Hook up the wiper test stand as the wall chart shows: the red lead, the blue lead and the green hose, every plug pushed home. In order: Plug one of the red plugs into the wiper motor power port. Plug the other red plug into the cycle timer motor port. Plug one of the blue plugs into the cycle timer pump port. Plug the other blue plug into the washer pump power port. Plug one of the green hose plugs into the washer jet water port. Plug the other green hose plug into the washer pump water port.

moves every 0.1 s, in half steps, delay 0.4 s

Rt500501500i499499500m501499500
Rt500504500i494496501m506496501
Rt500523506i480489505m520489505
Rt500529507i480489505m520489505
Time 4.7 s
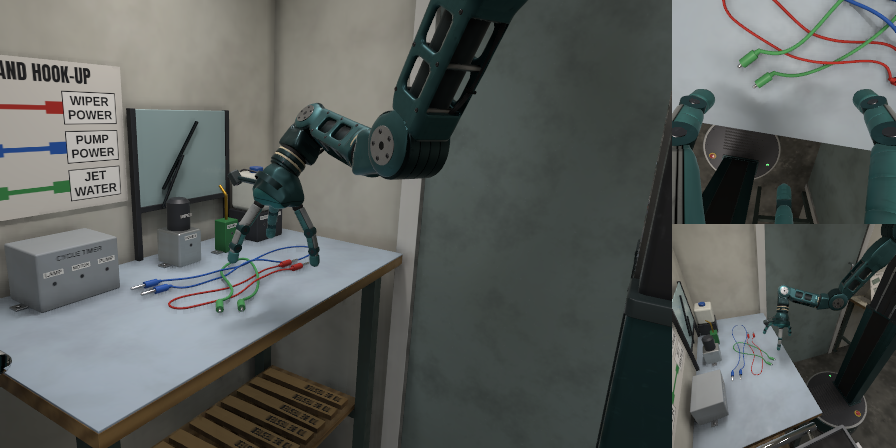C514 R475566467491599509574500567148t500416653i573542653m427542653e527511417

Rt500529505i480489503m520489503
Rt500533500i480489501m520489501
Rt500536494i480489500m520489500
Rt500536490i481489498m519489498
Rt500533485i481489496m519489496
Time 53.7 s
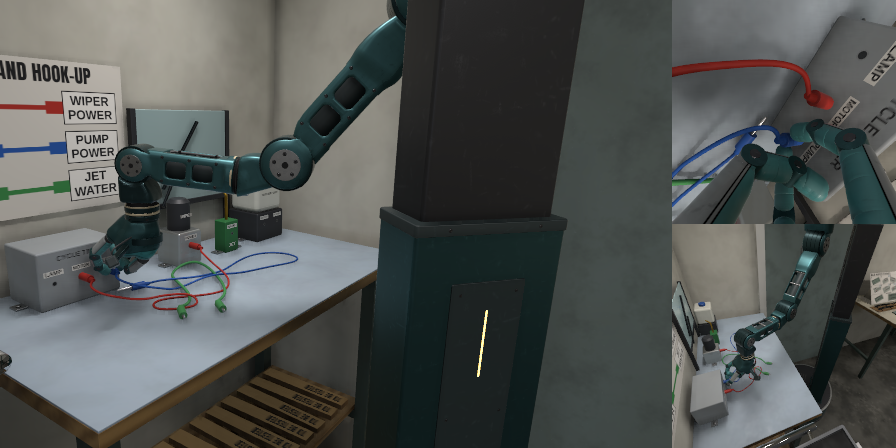C514 R396583473445577533433436539027t500529606i516509649m484509648e482524461

Rm503498502
hold
Rt500500501
hold
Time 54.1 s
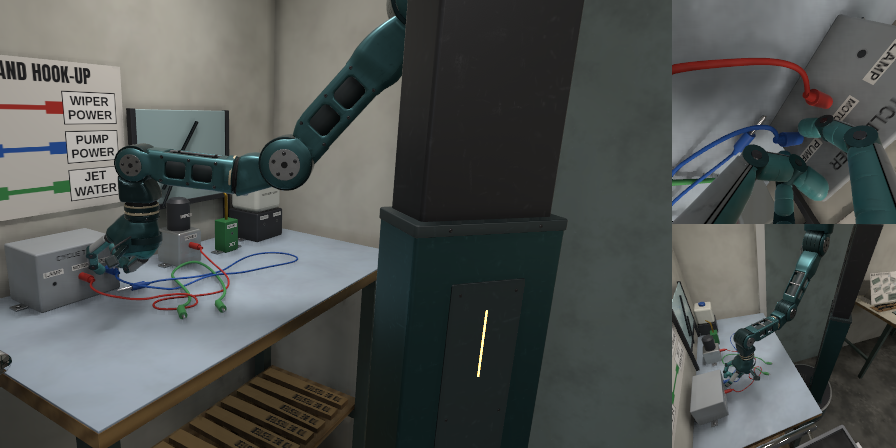C514 R396583473445577533433436539036t500529606i522513651m478512651e481524461

Rt500500502
R502498500
R504482498
R508466496500498500500
R518458497500484500500
R528464502500468500500
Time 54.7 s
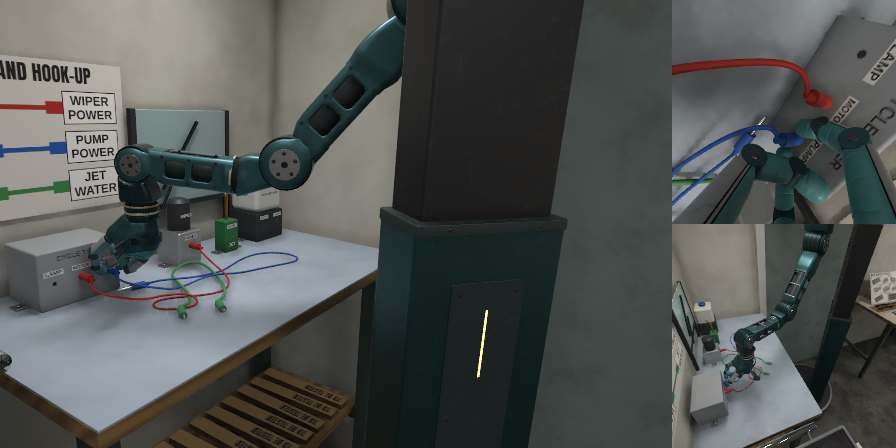C514 R396583473445577533433436539032t500529605i519511652m481511653e481524461

R527478512500456500500
R521490519500450500500
R515500521500448500500
R513506521500448500500
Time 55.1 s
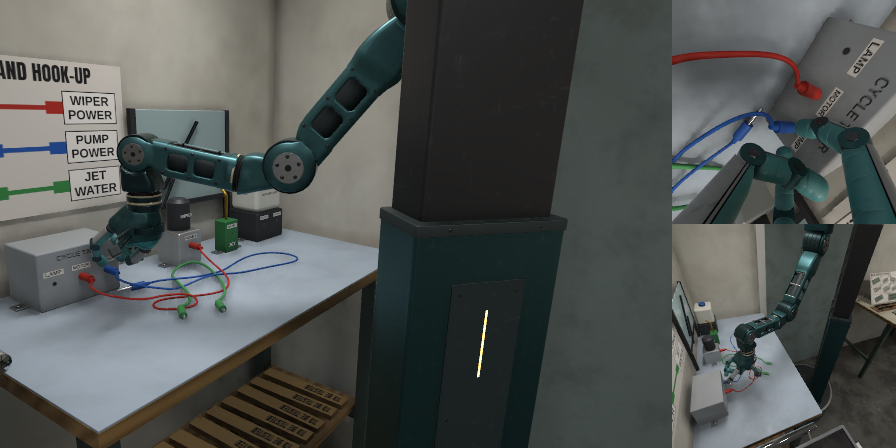C514 R398577473444577530432436536032t500530606i519511652m481511653e484526461

R511512523500448500500
R509514523500450500500
R507514522500448500500
R505514522500448502500
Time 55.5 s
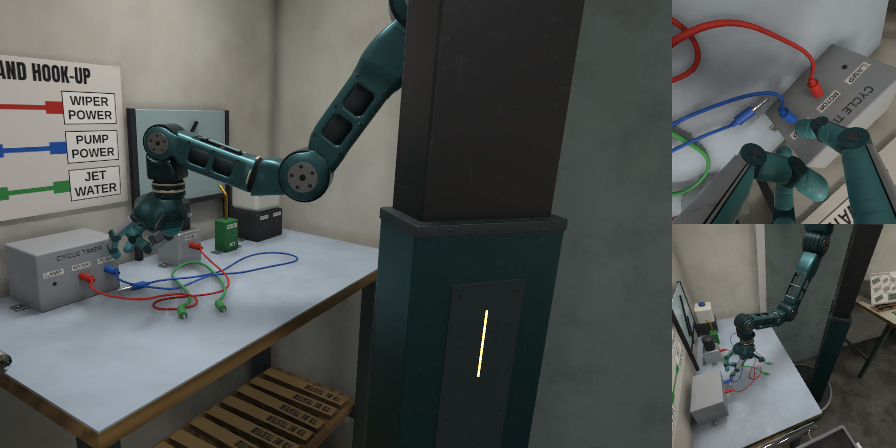C514 R402574475437577511424436514032t500529606i519511652m481511653e490530465

R503518524500448502500
R503520524500450500500
R501522522500452500500
R501522518500458500500
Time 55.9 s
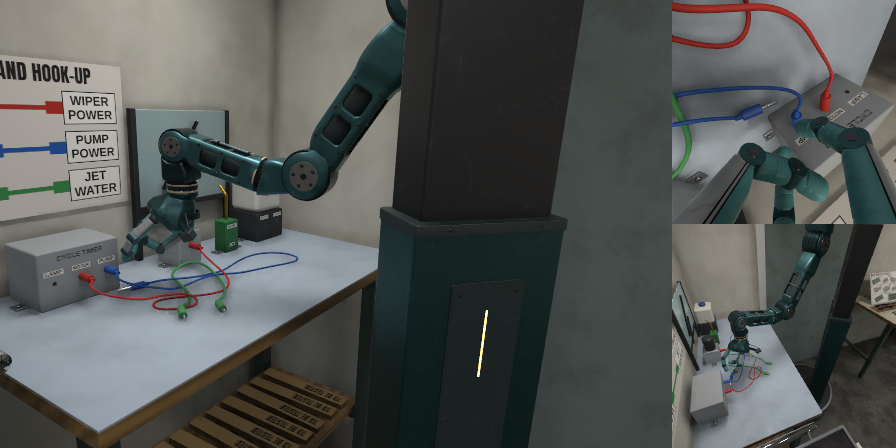C514 R405577479438577484425436481032t500530606i519511652m481511653e491529470

R501518512502470500500
R502514508502482500500
R500508504502492500500
hold
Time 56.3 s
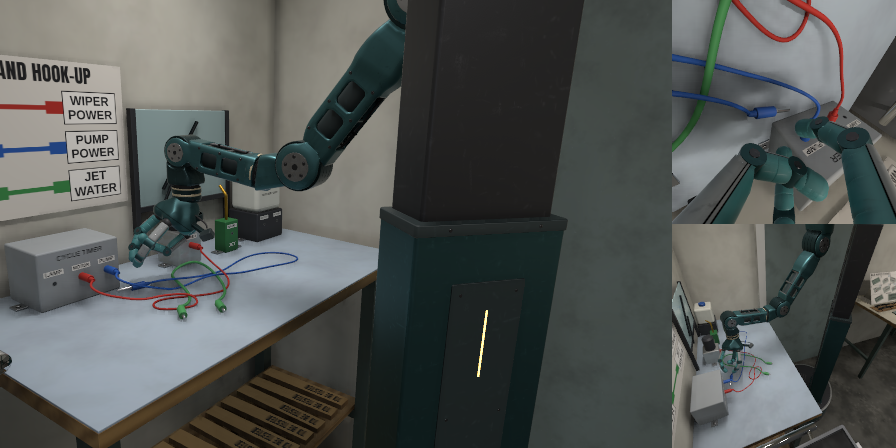C514 R405581484448576462438435456032t500529606i519511652m481511653e487526476

R500500500500500500500
hold
hold
R502514500500498500500
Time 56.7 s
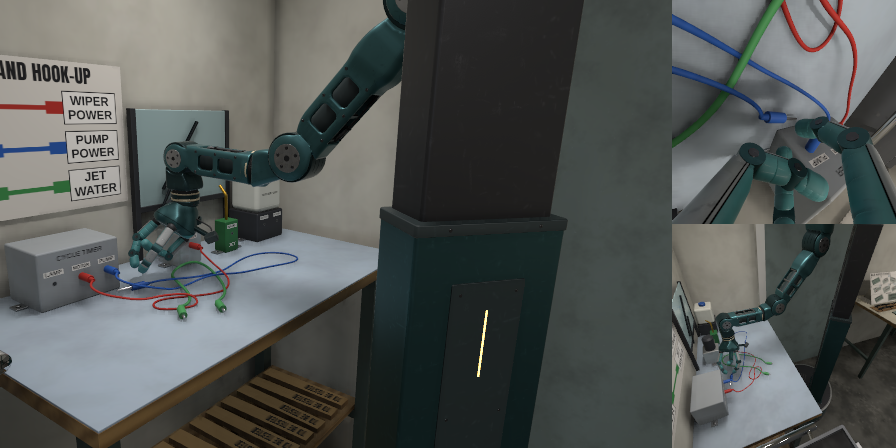C514 R406585485455576454446436446032t500529606i519511652m481511653e484523479

R502528502500496500500
R502534502500496500500
R502530502
R502526500
R502520500
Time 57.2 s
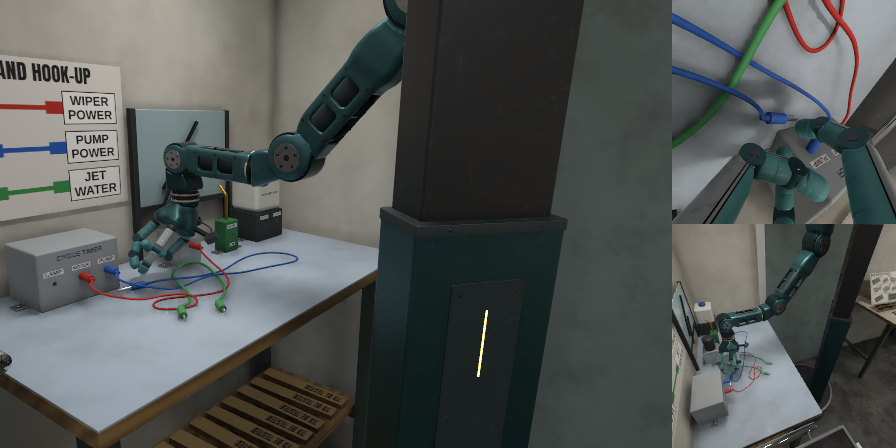C514 R406586485455576454446436445032t500530606i519511652m481511653e484523479

R500510500
R500504500
hold
hold
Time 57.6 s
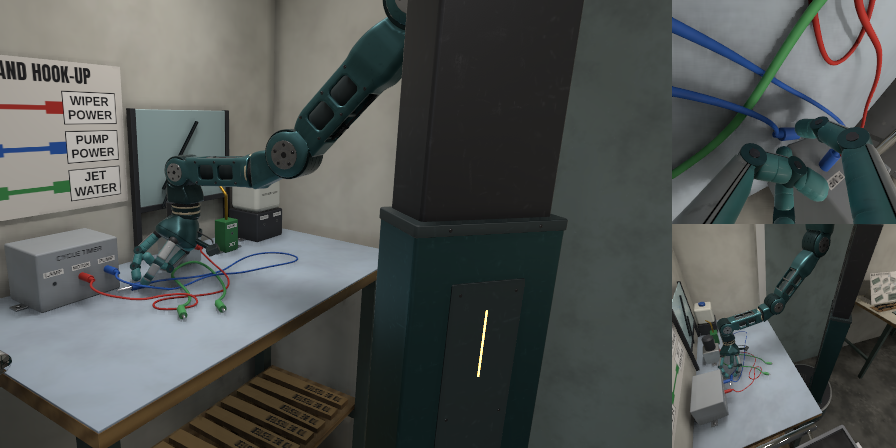C514 R406592486456576453447435445032t500529606i519511652m481511653e482522480

Ri491495500m508495500
Ri483490491m517490491
Ri483490491m517490491
Ri484491490m517490490
Ri484491489m516491489
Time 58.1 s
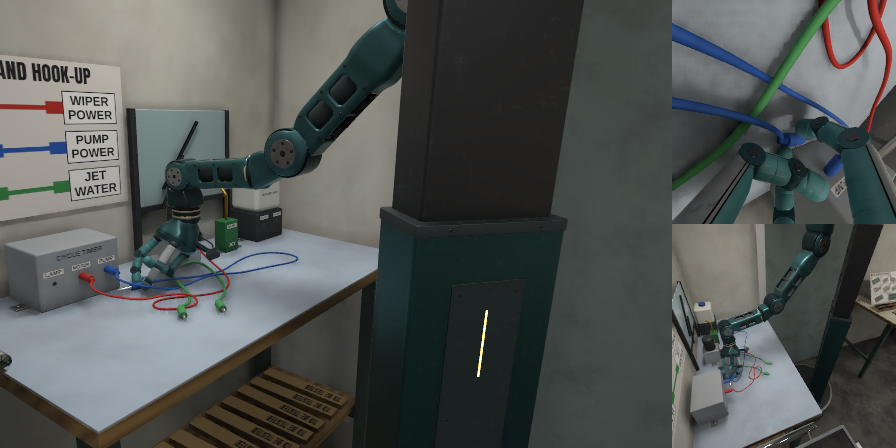C514 R406594486456576453447436445032t500529606i519511652m481511653e482521480

hold
hold
Rt500500499m516491490
Rt500500498
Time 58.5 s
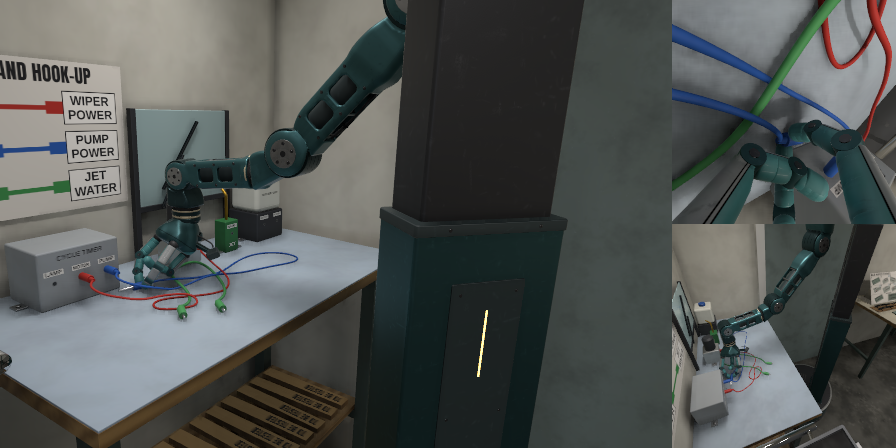C514 R406594486456576453447436445022t500529606i512507650m487507651e482521480

hold
hold
hold
R506486504
R511472511
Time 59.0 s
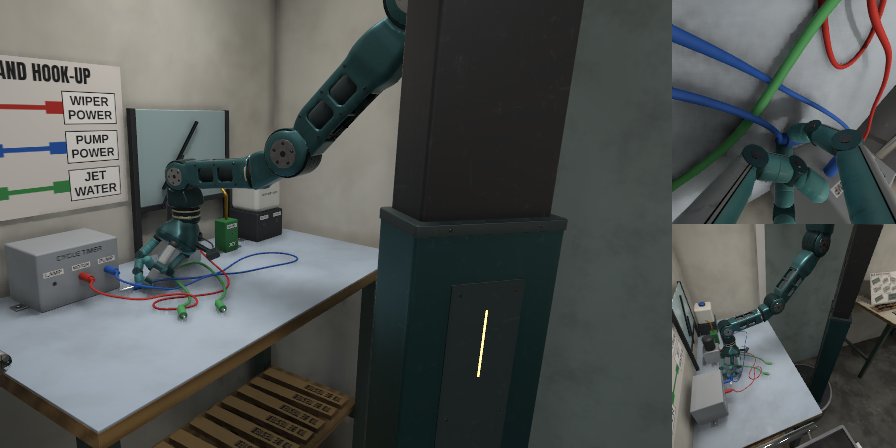C514 R406594486456576453447436445022t500529604i512507650m487507651e482521480

R523468519
R533468526500498500500
R533476522
R523482515
R512490509
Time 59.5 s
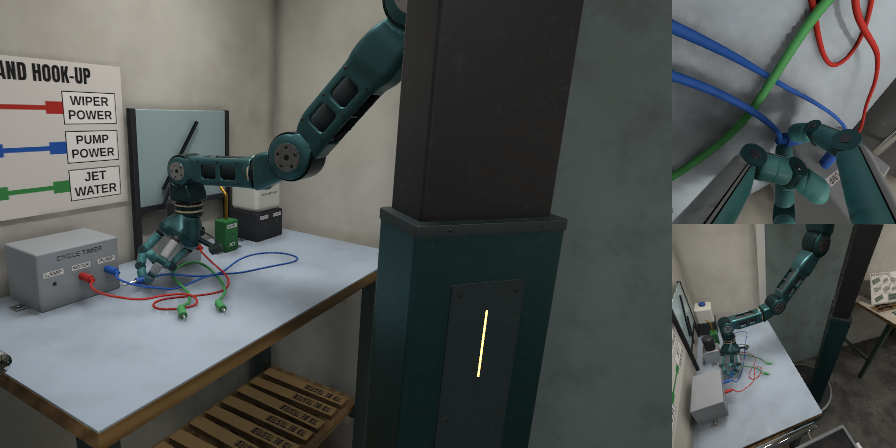C514 R407591487456577453447436445022t500529604i512507650m487507651e484523480

hold
hold
hold
R514494501500502500500
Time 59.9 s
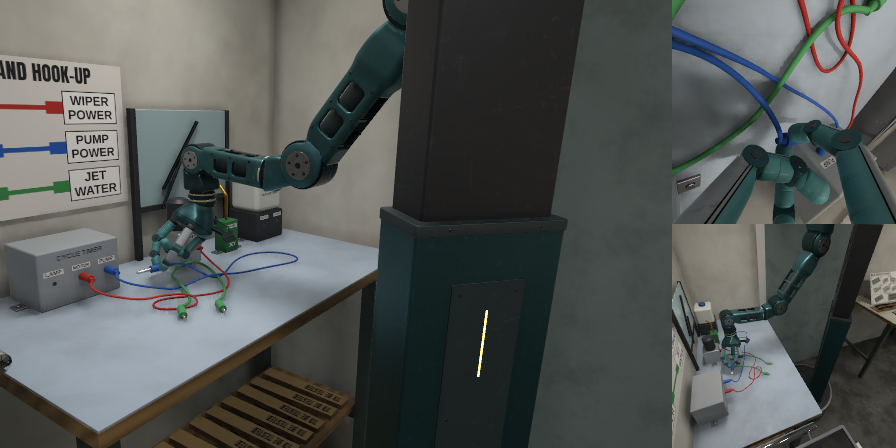C514 R414585491456577453448436444022t500529604i512507650m488507651e490527481

R532486506500508500500
R559480527500518500500
R579476552500530500500
R590478571498536500500
R590480581498540500500
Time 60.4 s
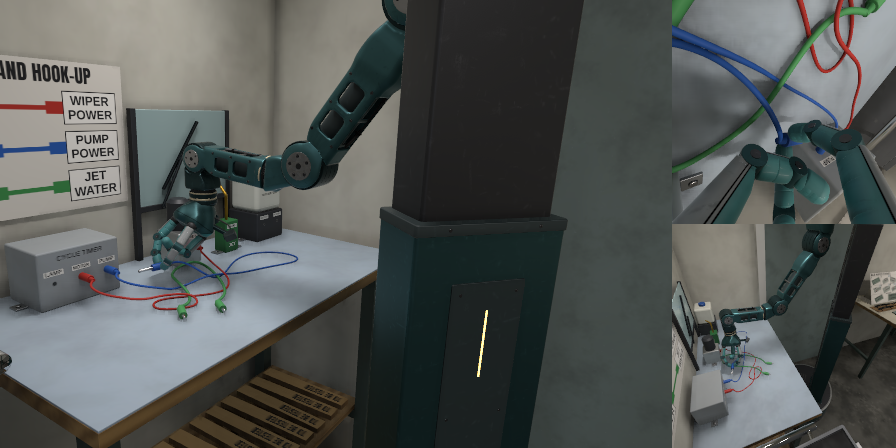C514 R415585492456577453447436444022t500529604i512507650m488507651e491527481

R585484587500540500500
R579486590500542500500
R577488592502542502500
R577490592504542504500
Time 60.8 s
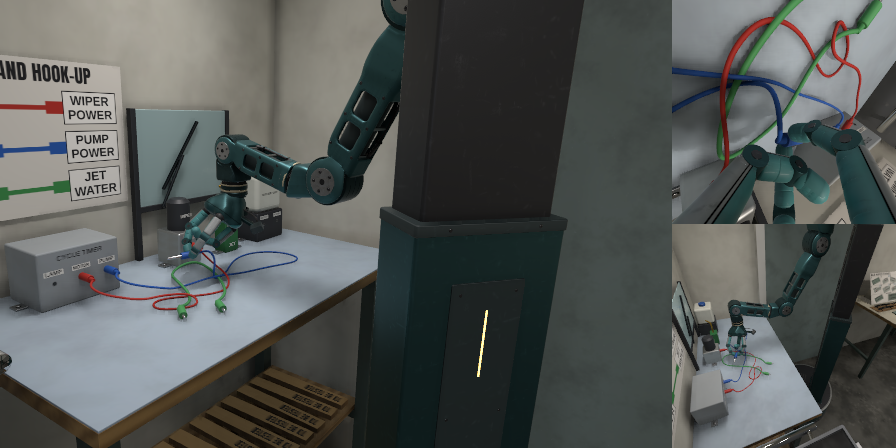C514 R430580501447577463438436456022t500529604i512507650m488507651e504534480

R575490594504542502500
R571490596504542502500
R567490600502542500500
R565492602500542498500
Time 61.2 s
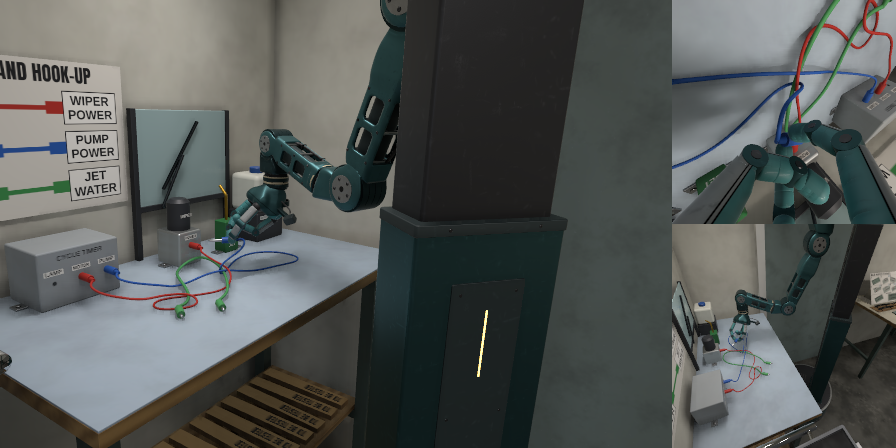C514 R447577520438576481428435476022t500529604i512507650m488507651e515537481

R560492603498544498500
R556494603496544498500
R552494607496544498500
R544496609496542498500
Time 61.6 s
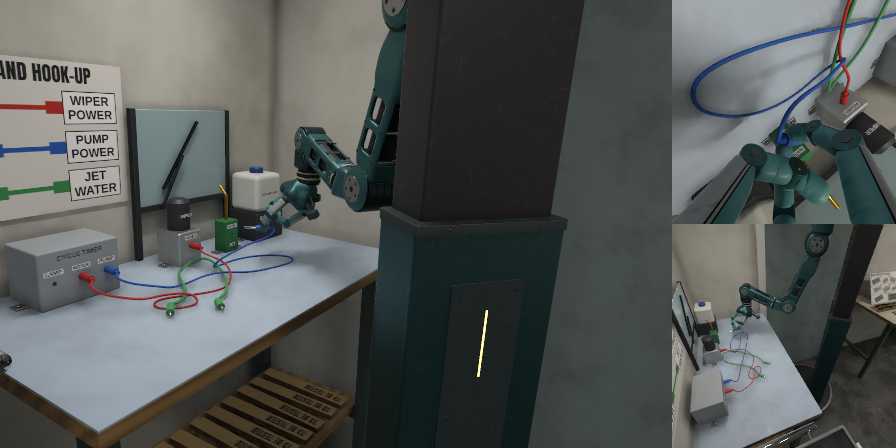C514 R463575541434575502425434498022t500529604i512507650m488507651e520537485

R528498606498538498500
R511502595500532500500
R494504566502520500500
R484504537502510498500
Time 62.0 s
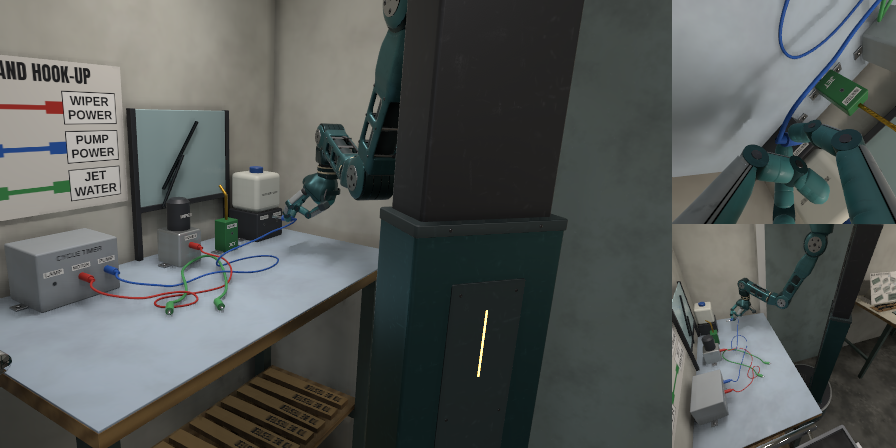C514 R476573564438576521428435524022t500529604i512507650m488507651e521533496

R487500515
hold
hold
hold
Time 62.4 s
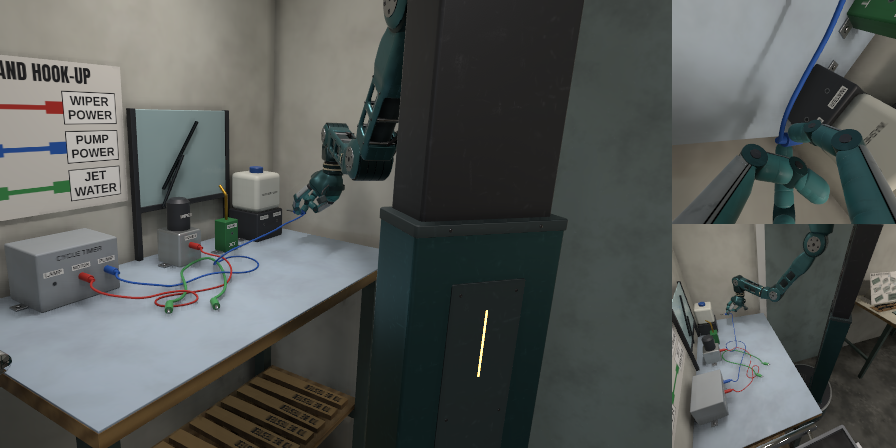C514 R479574584444576533435435540022t500529604i512507650m488507651e519525509

hold
R496518498
R492536494500498500500
R486544495500496500500
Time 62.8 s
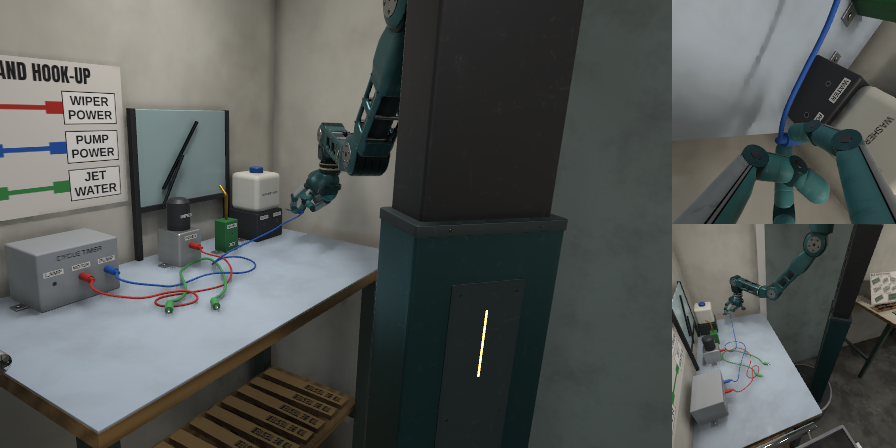C514 R478574586446576535435435541022t500529604i512507650m488507651e518524510

R482538501
R482522505500498500500
R486508507
R488500507
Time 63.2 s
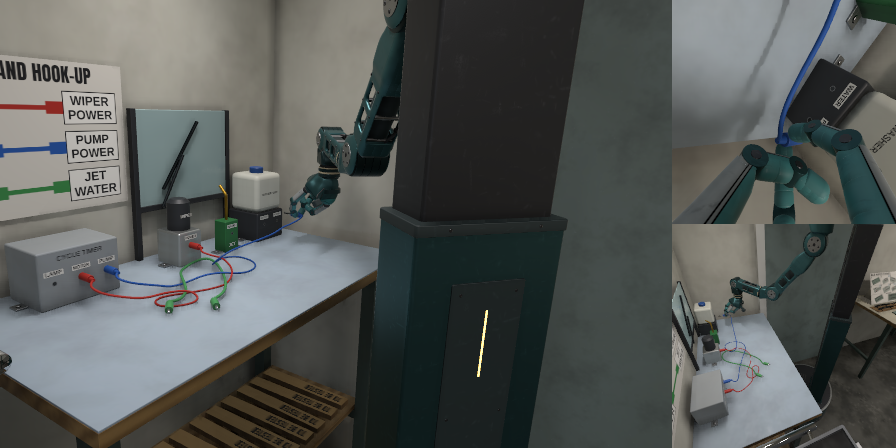C514 R477578585446576534435436540022t500529604i512507650m488507651e518524510

R488498505
R488500505
R490500505
hold
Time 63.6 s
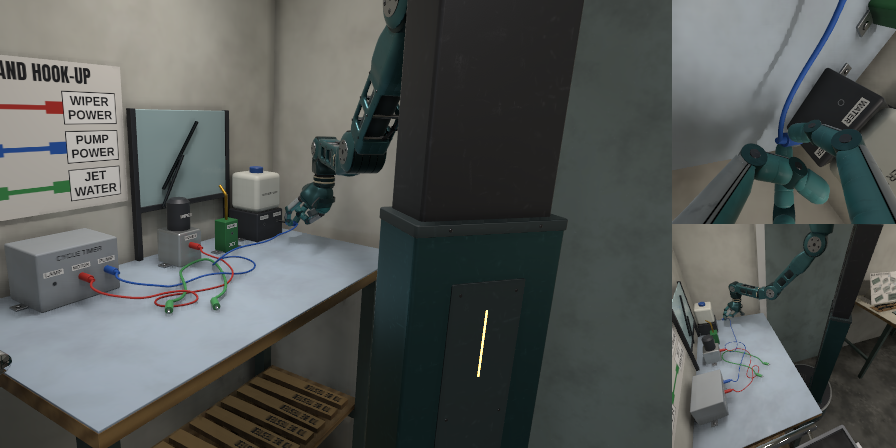C514 R474583586445576533434436539022t500529604i512507650m488507651e516522512

R498500502
hold
hold
R494500502
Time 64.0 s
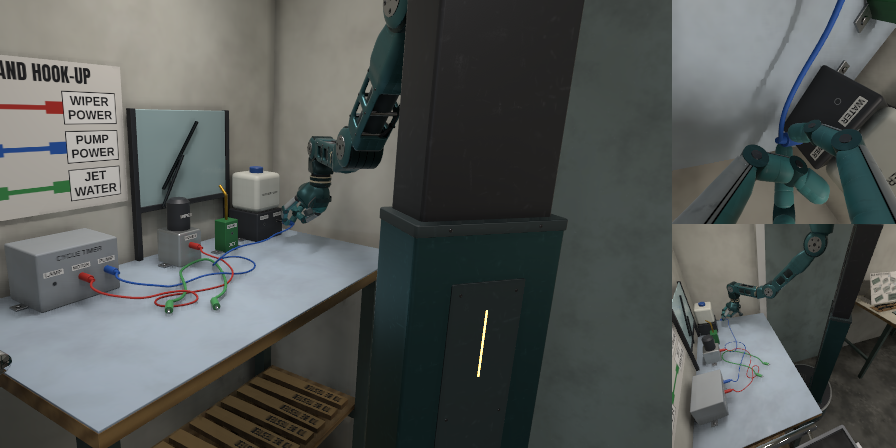C514 R471583587445576533434436539022t500529604i512507650m488507651e514520513

R490498505
R486498507
R483498509
R481498511
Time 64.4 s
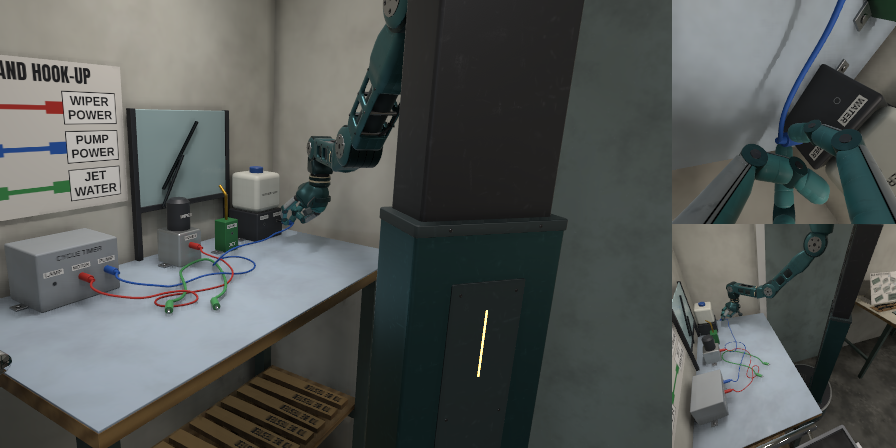C514 R471583588445576533434436539022t500529604i512507650m488507651e514520514

R479498511
R479498511
R477496513
R473496515
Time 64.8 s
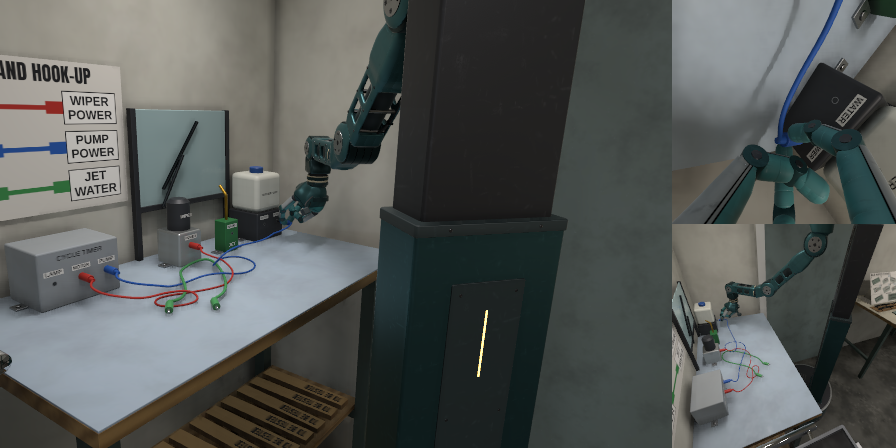C514 R469583589445577533434436540022t500529604i512507649m488507650e513518516

R469496516t500500501
Rt500500502
hold
R486494507
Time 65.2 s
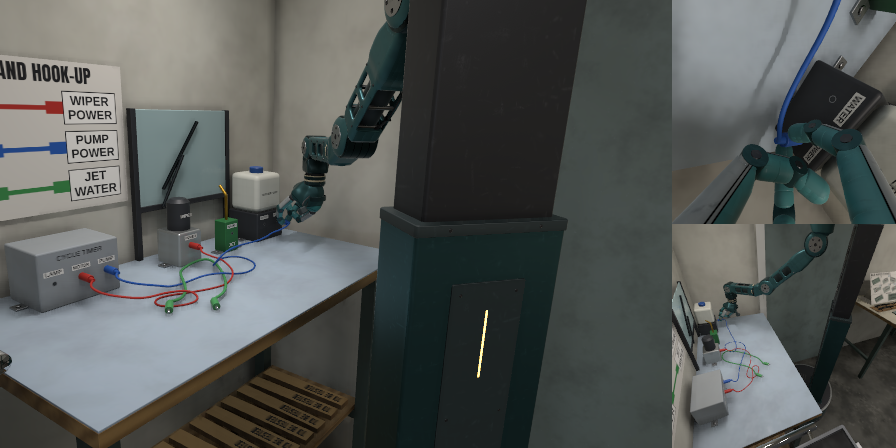C514 R467583590445577533434436540022t500529604i512507649m488507650e511515518

hold
Rt500500498
R492496504
R498498500500500500500
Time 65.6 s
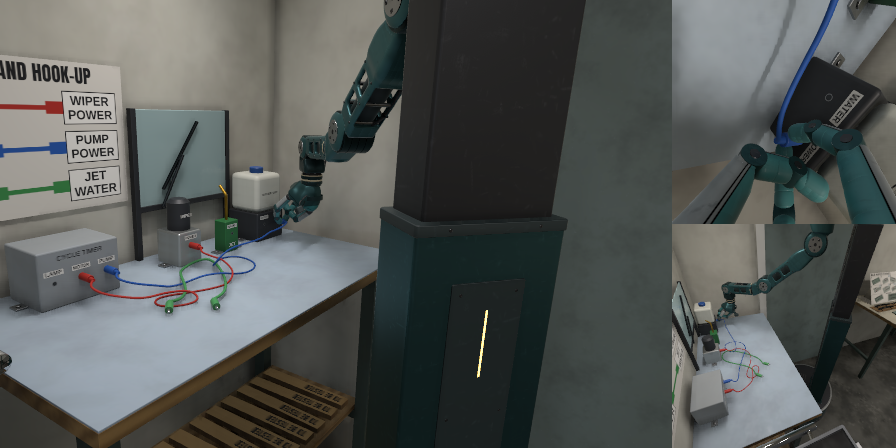C514 R465583591446577533434436540022t500529606i512507649m488507650e509513520

R500500500500500500500
hold
hold
Rt500500502i501501498m498501499
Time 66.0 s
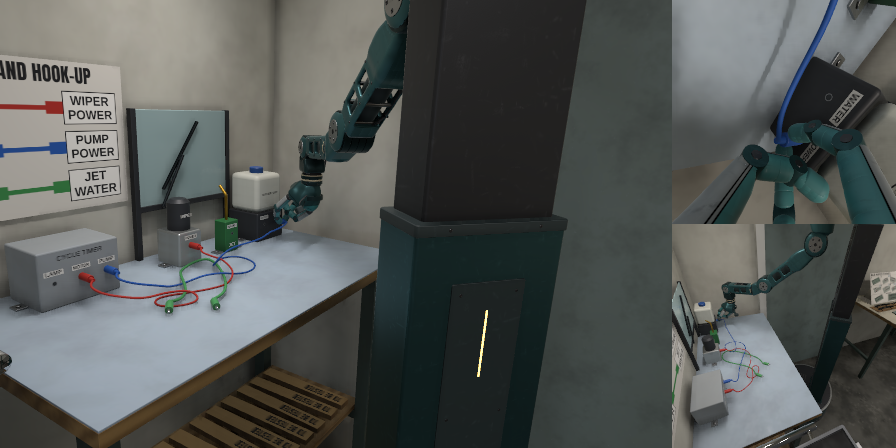C514 R465583591445577533434436540022t500529605i512507649m488507650e510513519

Ri508505499m492505499
hold
Ri508505498m492505498
Rt500500499i505503502m496502502
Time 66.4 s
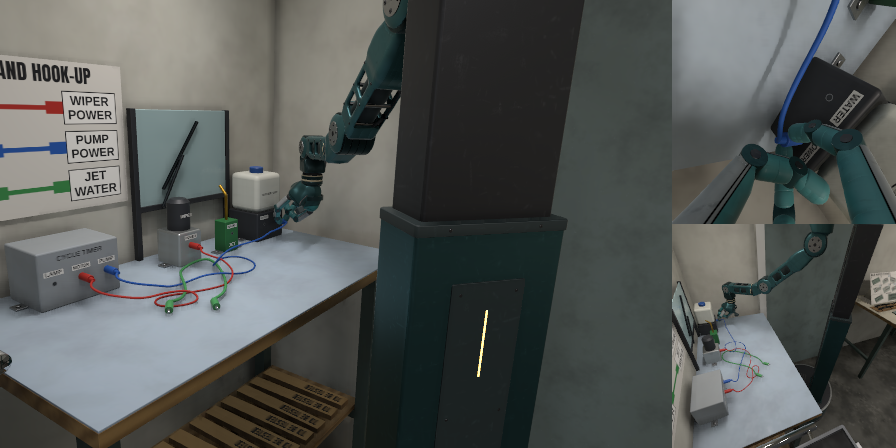C514 R466583591445577533434436540022t500529604i512507649m488507650e510514519

Rt500500498i501500504m500500503
Ri496498503m503499503
Ri497498503m503498502
hold
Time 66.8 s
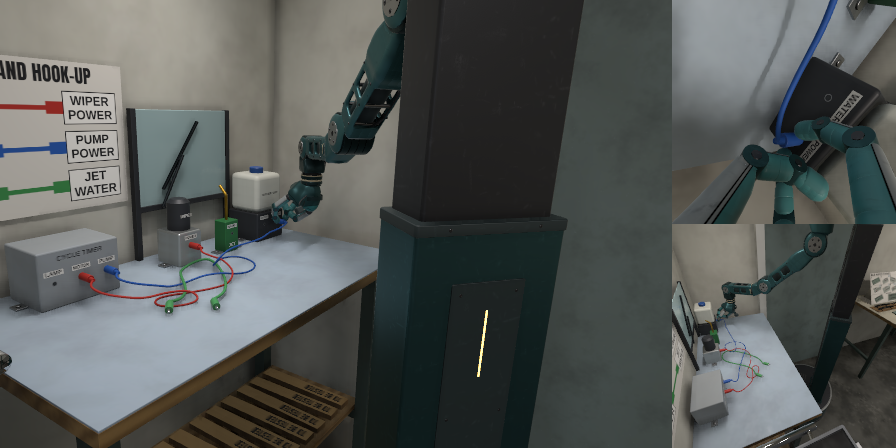C514 R465583591445577533434436540033t500529606i519511648m480511649e510514519

Rt500500501
Rt500500502
Rt500500502
R500498500
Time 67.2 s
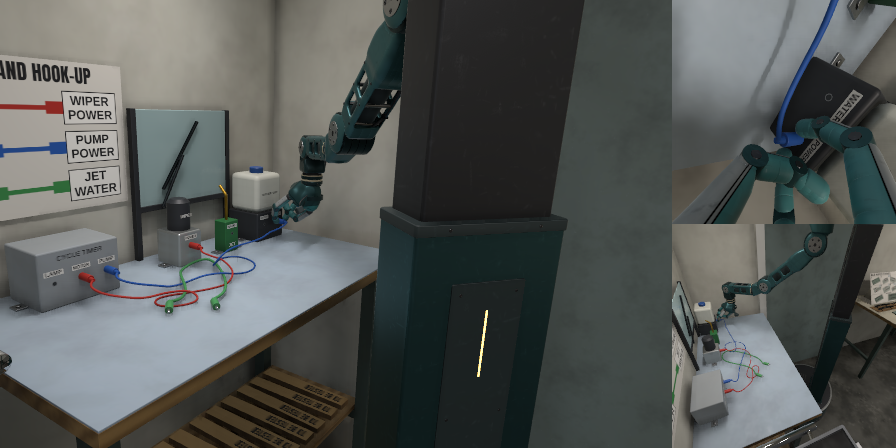C514 R465583591445577533434436540033t500529604i519511651m481511652e510514519

R502484498
R504470492500498500500
R506464468500486500500
R503464442500472500500
R494472418500458500500
R485482403500450500500
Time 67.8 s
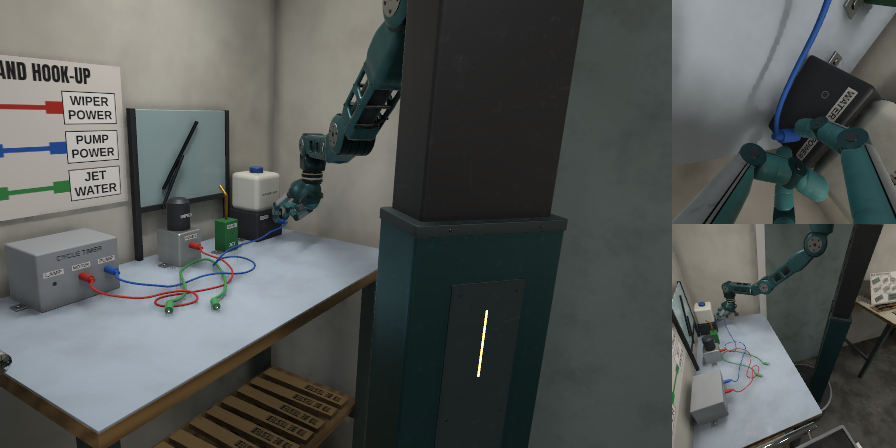C514 R466581591445577533434436540032t500530606i519511653m481511653e510514519

R479492399500446500500
R475496401500444500500
R473498402500444500500
R471498402500444500500
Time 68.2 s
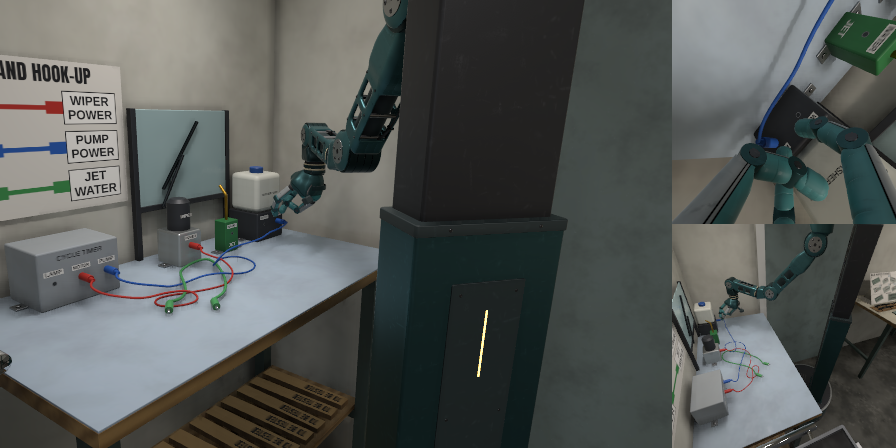C514 R465574577440577520427436524032t500529606i519511652m481511653e513522510

R469500402500444500500
R467502402500444500500
R467504402500444498500
R467504402500446498500
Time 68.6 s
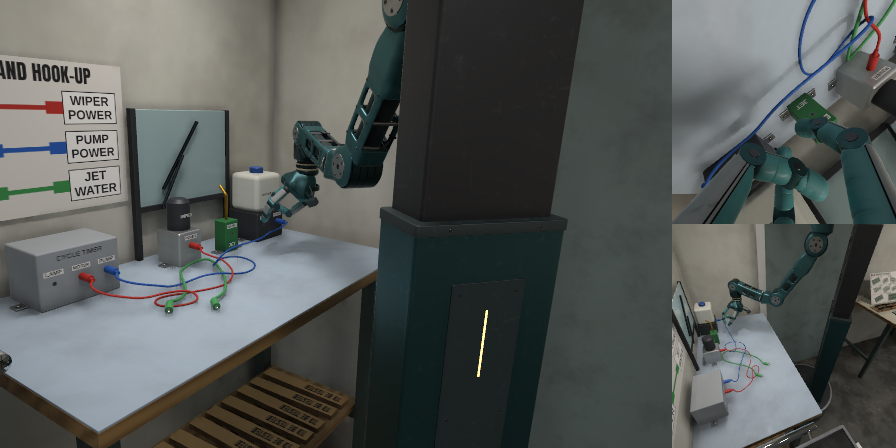C514 R459573555437577495423437492032t500530606i519511652m481511653e513529500

R465504404500446500500
R465506404500446500500
R463506402500446500500
R463508400500444500500
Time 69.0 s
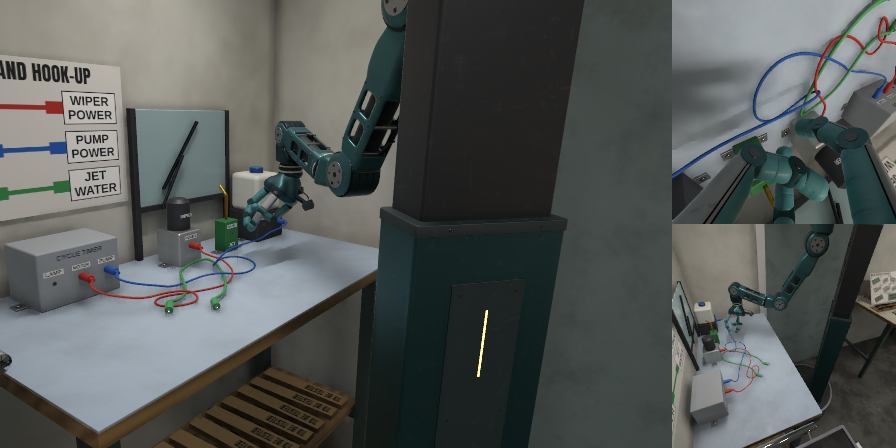C514 R453574533445578471432438461032t500529606i519511652m481511653e511532493

R461508402500444500500
R461510402500446500500
R461510400500446500500
R461512400500446500500
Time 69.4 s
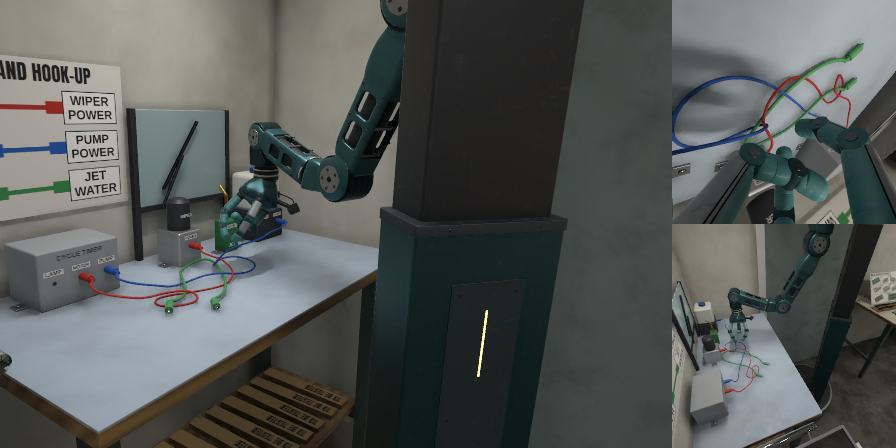C514 R445575512461579452452438437032t500530606i519511652m481511653e507533486

R459514398500446498500
R459516398500446498500
R463518406502450500500
R469522416502456502500
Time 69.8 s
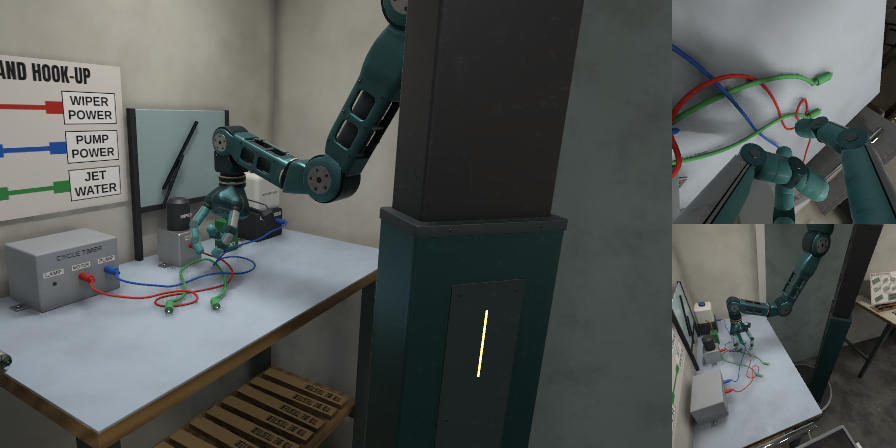C514 R437577490484579441481439423032t500530606i519511652m481511653e501533480

R477522439500470500500
R484520463500482500500
R493512484500492502500
hold
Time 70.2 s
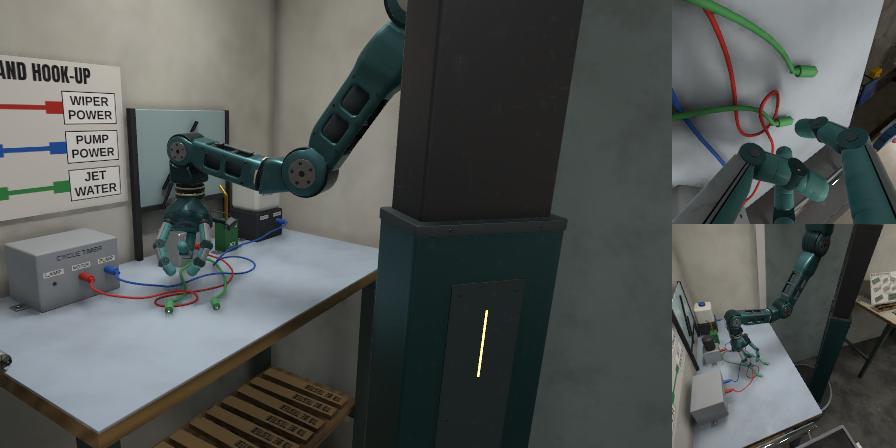C514 R429581469509580440511440421032t500529606i519511652m481511653e491529473

hold
hold
R500514500500498500500
R498528502
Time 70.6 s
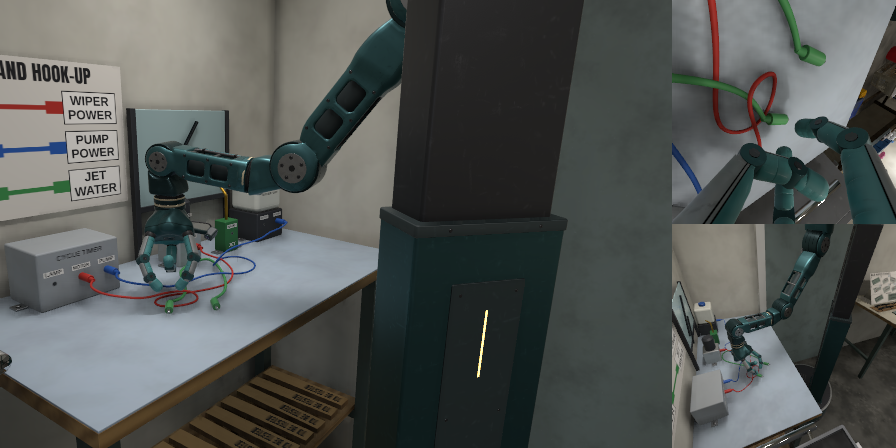C514 R427585462516580442521440423032t500530606i519511652m481511653e486526470

R498534502
R500532502502500500500
R500526500
R500518500
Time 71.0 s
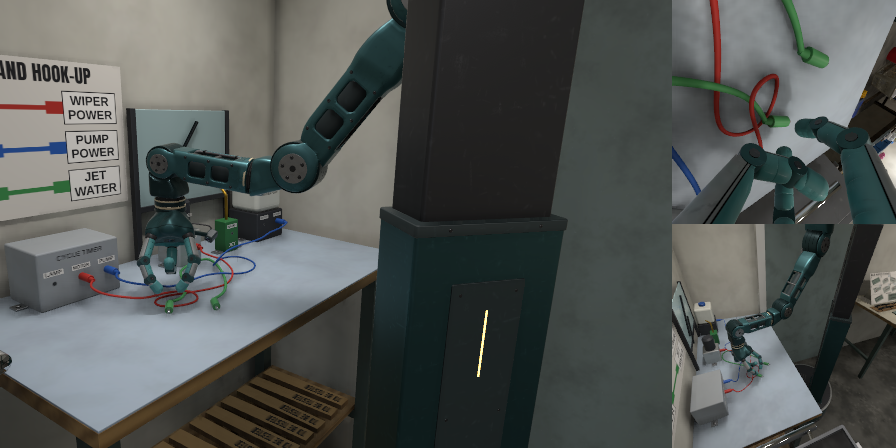C514 R427587462516580442522440423032t500529606i519511652m481511653e486526470

R500510500
hold
hold
hold
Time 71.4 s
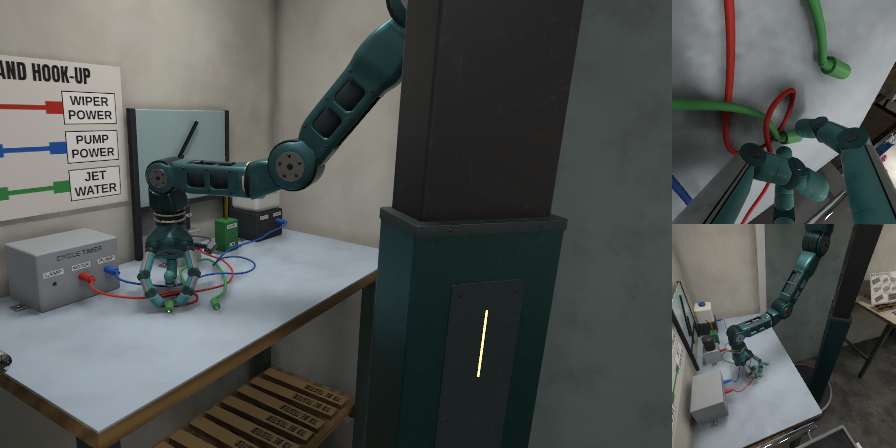C514 R427592462517580442522440423032t500530606i519511652m481511653e485526470

Ri491495500m508495500
Ri483490491m517490491
Ri483490491m517490491
Ri483490490m517490490
Ri484491489m516491489
